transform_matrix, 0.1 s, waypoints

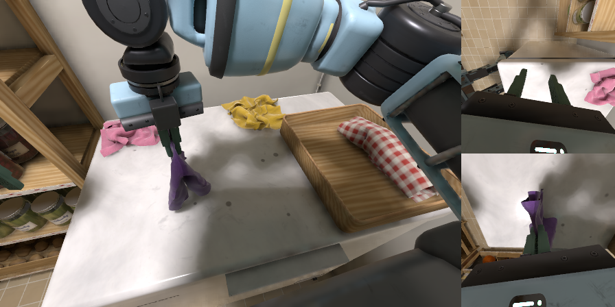R 464 17 147, 0 4 -100, 18 -98 -4, 3. L 440 286 131, 0 0 -100, 96 -26 0, 45. Base. Camera 212 -21 389, 65 -18 -74, -26 -96 0
right matrix: 0.984 0.179 -0.004 0.464 0.179 -0.983 0.039 0.017 0.004 -0.039 -0.999 0.147; gripper: 0.003
left matrix: 0.265 0.964 -0.002 0.440 0.964 -0.265 0.000 0.286 0.000 -0.002 -1.000 0.131; gripper: 0.045
base: 0.000 0.000 0.000

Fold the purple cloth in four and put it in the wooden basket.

right matrix: 0.994 0.105 -0.017 0.471 0.107 -0.984 0.141 0.055 -0.001 -0.142 -0.990 0.145; gripper: 0.000
left matrix: 0.270 0.963 -0.003 0.439 0.963 -0.270 0.001 0.285 0.001 -0.003 -1.000 0.132
